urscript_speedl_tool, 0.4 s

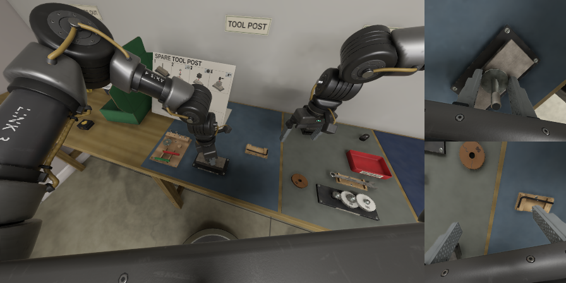R 319 400 340, 0 100 0, -100 0 -7, 110. L -3 511 321, 14 99 3, 20 0 -98, 40. Base. Head -4 51. Camera 560, 0 78 62, 100 0 0

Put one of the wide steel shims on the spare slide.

speedl(in_tool([0.000, 0.000, 0.000, 0.00, 0.00, 0.00]), a=5) # right
rq_move(0) # right
speedl(in_tool([0.000, 0.000, 0.000, 0.00, 0.00, 0.00]), a=5) # left
rq_move(138) # left
set_base([0.000, 0.000, 0.000])
set_head([0.00, 0.00])
